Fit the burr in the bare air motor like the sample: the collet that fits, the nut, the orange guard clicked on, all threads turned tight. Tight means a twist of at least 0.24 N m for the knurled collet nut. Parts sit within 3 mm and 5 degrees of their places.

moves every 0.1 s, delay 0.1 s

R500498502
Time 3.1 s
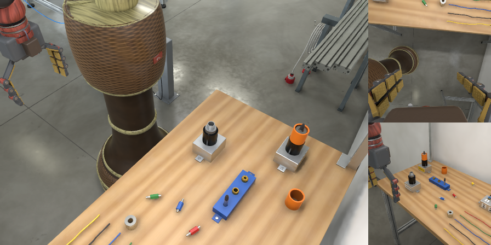C548 R400637411500600501448501414132e420497486

B503499500
B511495500
R500499500 B521491500
B530487499
B536485499
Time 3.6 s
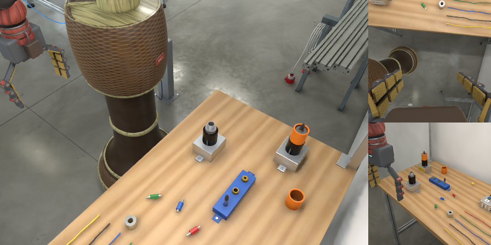C548 R404636405501600501448501414132e425497479

B537484499
B534485499
B527488500
B517493500
hold
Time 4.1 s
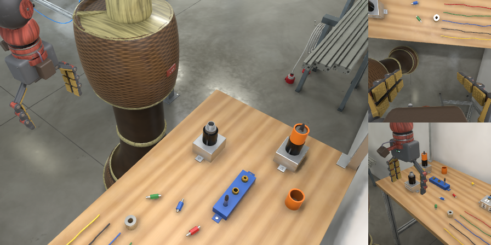C548 R414637390500600501448501415132e435497466

hold
R499498503
hold
hold
hold
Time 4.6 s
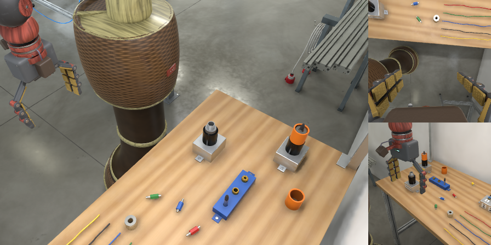C548 R414636391500600501448501415132e435497466

hold
hold
hold
hold
R507499500499500500460
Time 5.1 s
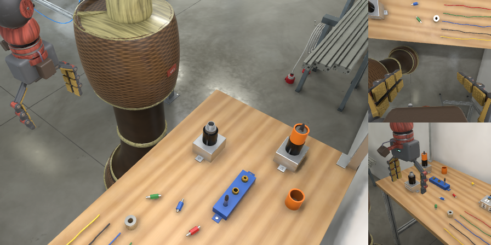C548 R414637391500600501448501415132e435497466

R517501499499500500460
R532503497500500500460
R543504496500500500500
R551505495500500500460
R554507495500500499460
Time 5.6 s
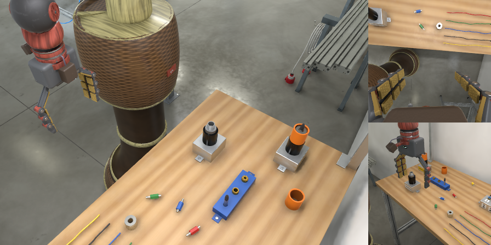C548 R431639389499600500448500415116e442497464

R554508494499500499460
R554509494499500499460
R554510494500499499460
R554511494500499499460
R554512494500500498460
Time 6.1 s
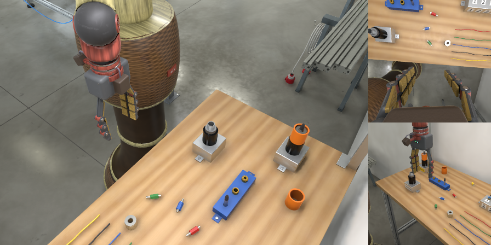C548 R462645385499600501448500415066e453501458

R554512494499500498464
R554514494
R554515494
R553517495500500499500
R552518494
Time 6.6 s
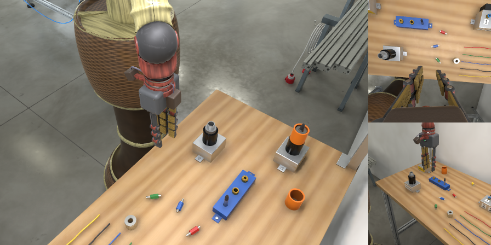C548 R488653381499600500448500415034e467508451

R551520494
R550522494
R549524495
R548526495
R546530495
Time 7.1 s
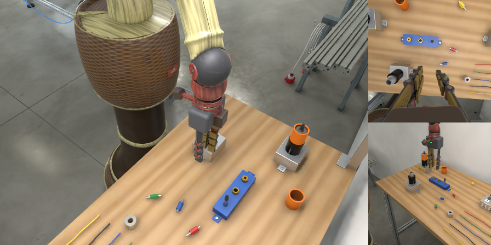C548 R514666378499600501448500415034e482520443

R543534495
R538539495
R533542496
R525544498
R517543499
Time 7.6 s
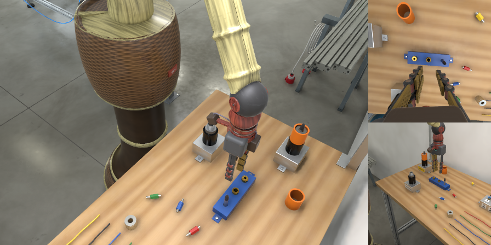C548 R533689375499600501448500415034e496538435

R509535500
R503523500
R500510500
hold
hold
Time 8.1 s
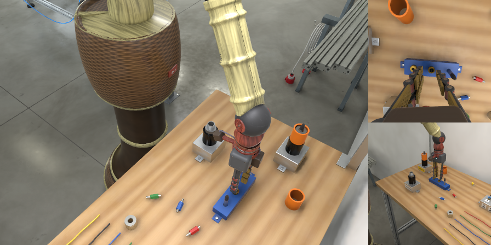C548 R535698375500600500448500415034e499547432

hold
R500499501
hold
R500498502
R499497502
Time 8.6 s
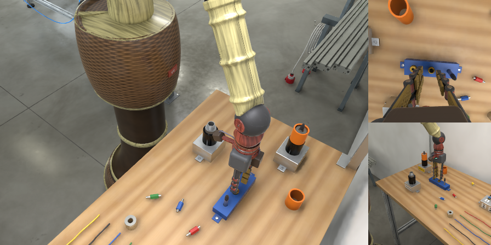C548 R535698375500600500448500415034e499547432

R499497502
hold
hold
R499504498
R498510496
R497515497
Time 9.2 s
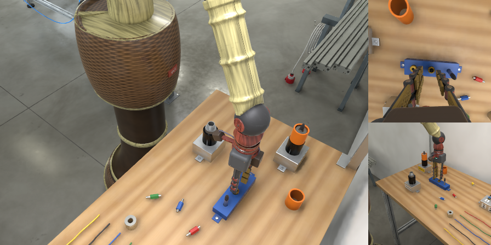C548 R535699375500600500448500415034e499549431

R498514500
R499508502
hold
hold
R500497501500500500466
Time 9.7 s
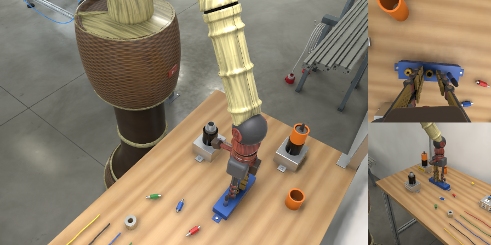C548 R534705374500600500448500415034e500552430

R500498501
hold
hold
hold
hold
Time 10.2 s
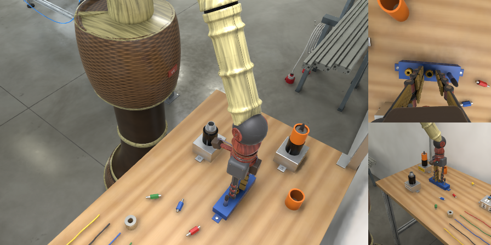C548 R535705374500600500448500415026e500552430

hold
hold
hold
hold
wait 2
R499497502
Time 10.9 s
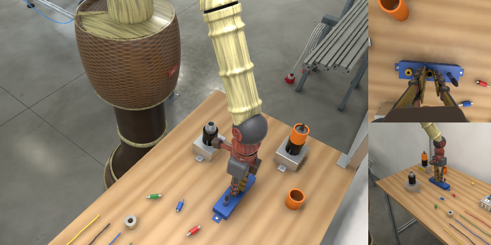C548 R534705374500600500448500415020e500552430

hold
hold
hold
R500490501
R499481501
R499470502
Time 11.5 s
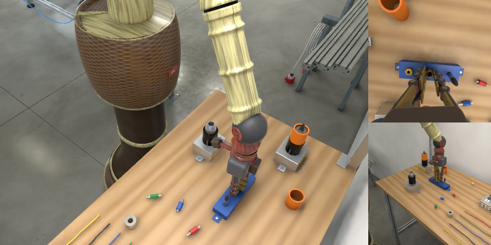C548 R534701374500600500448500415020e499550431

R498464505
R495459515
R490458526500500500500
R487460536
R484464542
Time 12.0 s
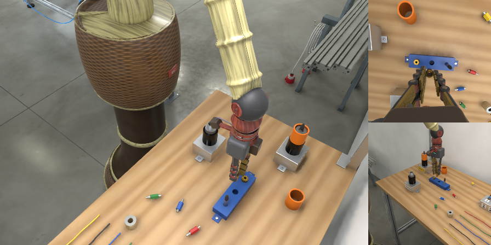C548 R532684381501600499448500415020e494531441

R483469545
R482471546
R482474548
R482477549
R482482549
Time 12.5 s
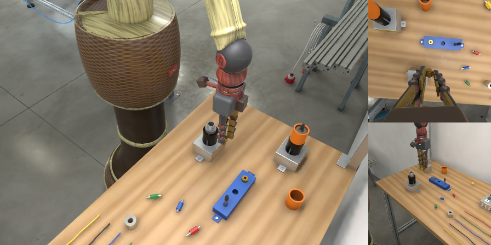C548 R523669404501600499448499415020e487513457

R483488545
R487498533
R492505520
R497505508
hold
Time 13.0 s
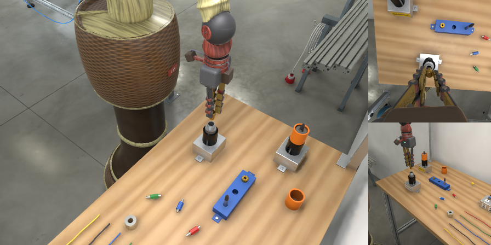C548 R517667420500600500448500415020e484508465

hold
hold
hold
R499499502
R499500502
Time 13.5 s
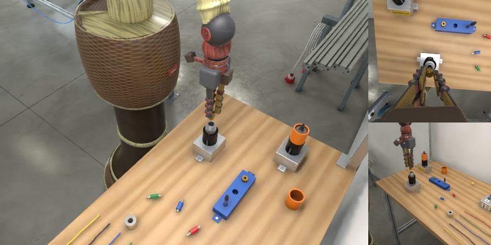C548 R517667421500600500448500415020e484508465

hold
hold
R499499501
hold
hold
R500502500
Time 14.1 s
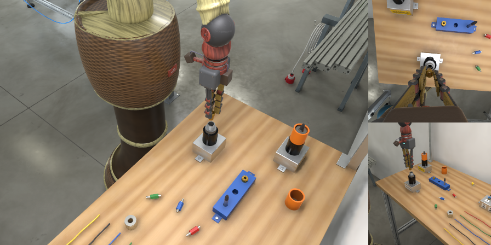C548 R516668421500600500448500415020e484508464

R500507500
R500510500
R500511499
R500511500
R499511501
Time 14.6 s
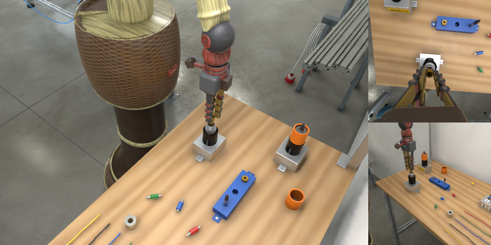C548 R517673420500600500448500415020e487512461

R499509501
R499508501
R499505502
hold
hold
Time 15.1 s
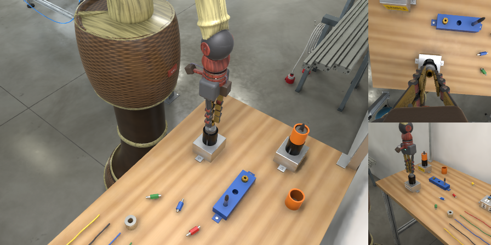C548 R517677420500600500448500415020e488515459

R499499502500500500515
hold
hold
hold
hold
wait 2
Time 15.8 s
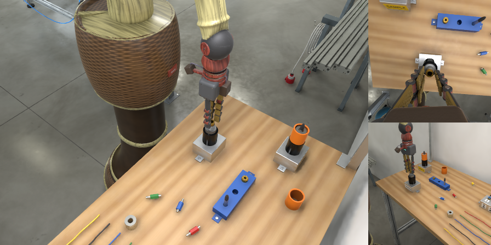C548 R517677420500600500448500415034e488515459

hold
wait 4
R500497500
hold
hold
R499499501
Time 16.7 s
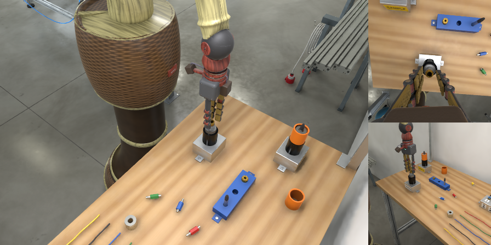C548 R517677420500600500448500415035e488514459

hold
R499497501500500500491
R499490501
R500482498
R502479483
R505482466
R508492451
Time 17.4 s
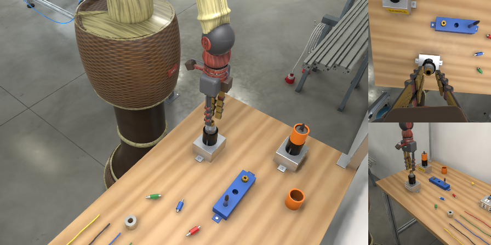C548 R517671416500600500448500415026e486512459

R508504445
R508511443
R508513445
R508514447
R508516449
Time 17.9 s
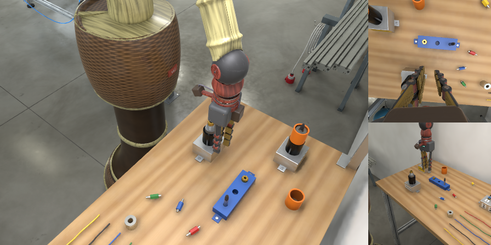C548 R522675387500600501448501415026e489525442

R508519451
R507520455
R505518467
R503513481
R501506493
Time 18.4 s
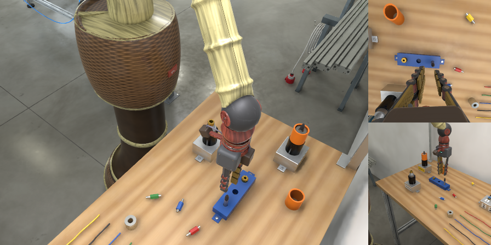C548 R526685364500600501448501415026e491541430

hold
hold
hold
R500505500
R500513500
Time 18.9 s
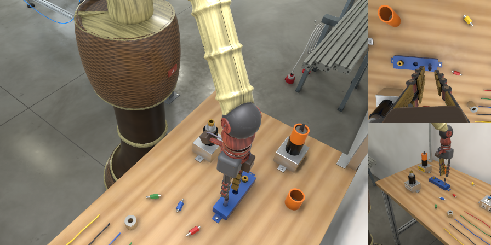C548 R526687363500600500448500415026e492542429

R500519501
R500520501
R499518502
R499514502
R499507502
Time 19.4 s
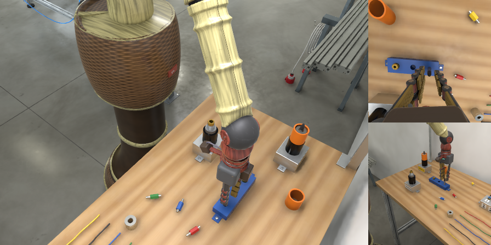C548 R526697363500600500448500415026e493550427

hold
hold
R500498502500500500475
hold
R500499501
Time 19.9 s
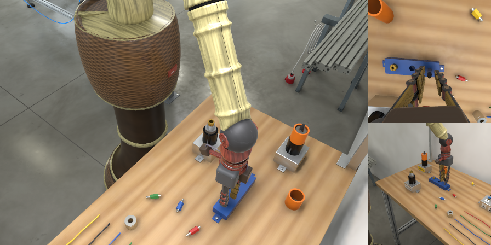C548 R526698363500600500448500415026e493550426

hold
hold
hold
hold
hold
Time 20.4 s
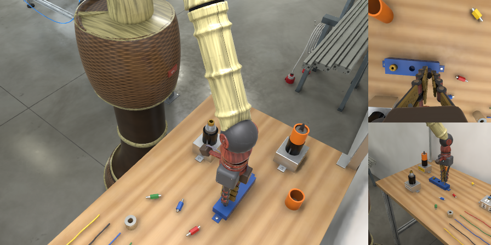C548 R526698363500600500448500415008e493550426

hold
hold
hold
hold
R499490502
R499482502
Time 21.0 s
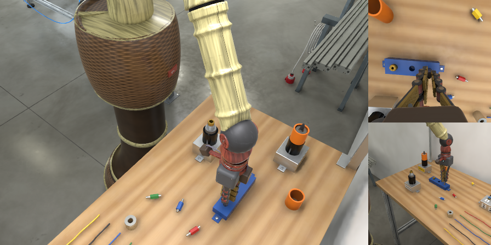C548 R526697363500600500448500415008e493550427

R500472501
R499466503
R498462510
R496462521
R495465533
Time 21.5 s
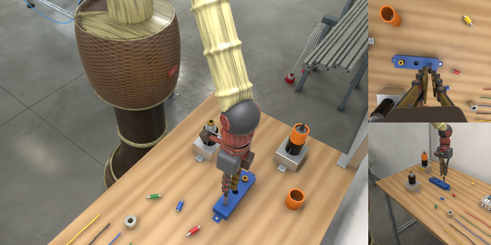C548 R525681367501600499448500415004e490536433

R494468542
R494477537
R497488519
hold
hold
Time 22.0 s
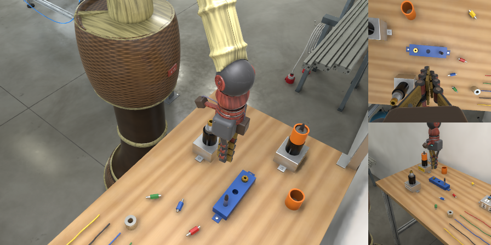C548 R523672380500600499448500415000e488525442

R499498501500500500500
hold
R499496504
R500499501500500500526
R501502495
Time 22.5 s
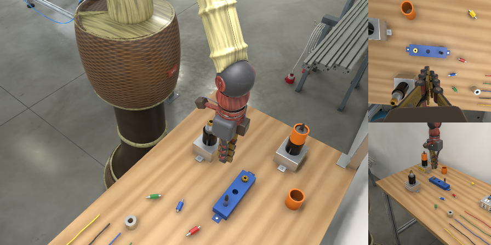C548 R523672380500600499448500415000e488525442

R502507488
R503514478
R504519471500500500500
R504523470
R504522475
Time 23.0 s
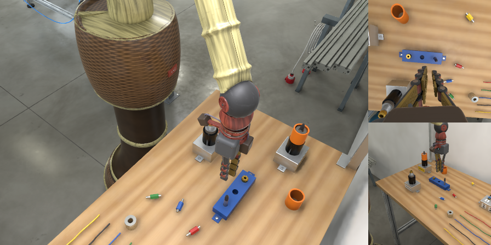C548 R525680368500600501448501415021e490536433

R503518485
R502511493
R500504499
hold
hold
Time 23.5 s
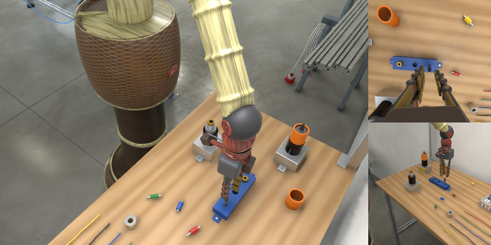C548 R526687363500600500448500415026e492542430

R500498501500500500500
hold
hold
R499504502
R499511502
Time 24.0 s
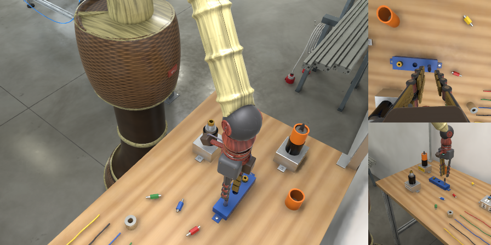C548 R526688363500600500448500415026e492543429

R499518502
R499520501
R499518501
R499514502
R500507502
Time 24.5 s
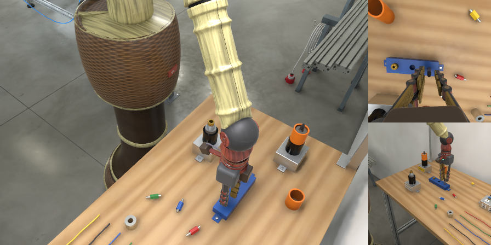C548 R526697363500600501448500415026e493550426

hold
hold
R499498502500500500474
hold
hold
hold
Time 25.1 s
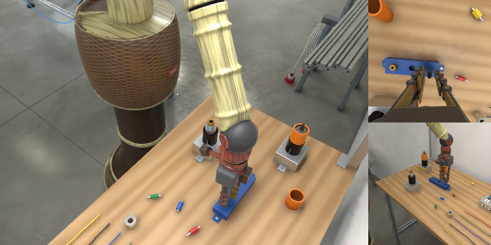C548 R526698363500600501448500415026e493551426

hold
hold
hold
hold
hold
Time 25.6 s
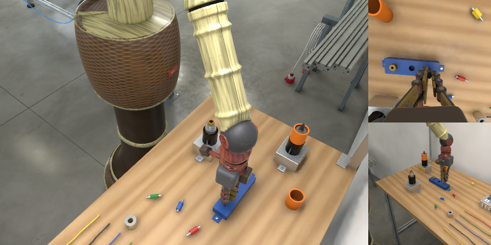C548 R526698363500600501448500415009e493551426

hold
hold
hold
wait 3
R500490502
R500481502
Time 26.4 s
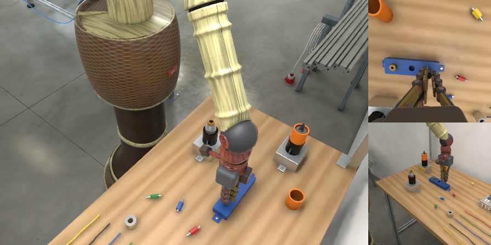C548 R526698363500600501448500415008e493550427

R500471501
R499466503
R498461512
R496460523
R494462534
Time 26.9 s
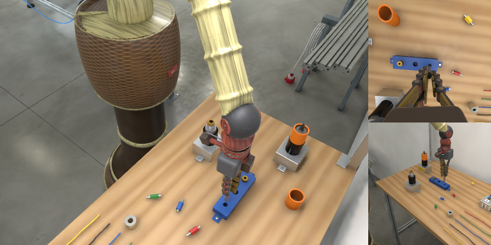C548 R525683366500600500448500415008e490536433

R493465542
R493469546
R493472548
R492475549
R492477550
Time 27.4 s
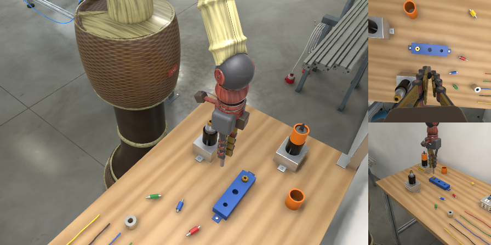C548 R522667387500600499448500415008e486517450

R491479551
R492481552
R492486551
R493492546
R494500534
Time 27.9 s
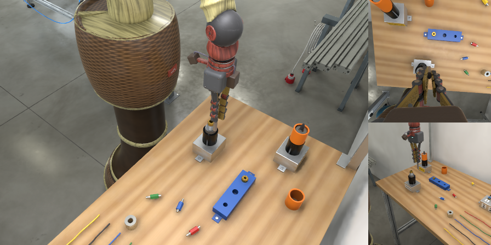C548 R518658413500600499448500415008e481505467

R497506520
R499505508
R499501502
hold
R498498502
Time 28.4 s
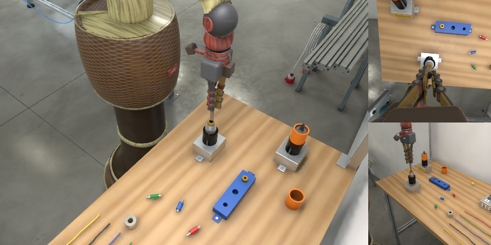C548 R517660420500600501448500415008e481505468

hold
hold
hold
R499500501
hold
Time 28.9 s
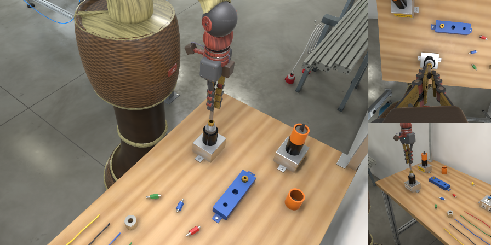C548 R517660420500600500448500415008e481505468

hold
hold
R500501501
R500505501
R500507501
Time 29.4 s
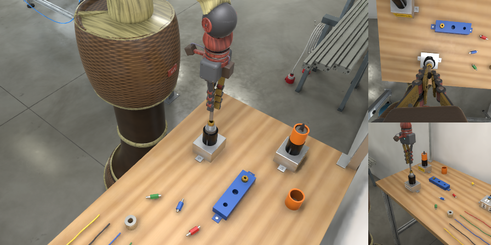C548 R517662420500600501448500415008e482506467

R500508501
R500510501
R499513501
R499515501
R500516501
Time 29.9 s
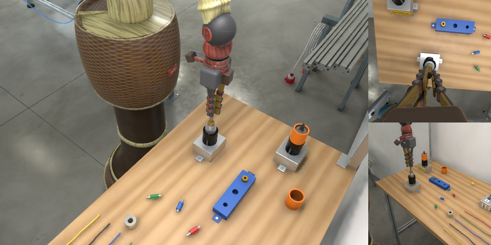C548 R517669420500600501448500415008e484509464

R500515501
R499512501
R499506501
hold
hold
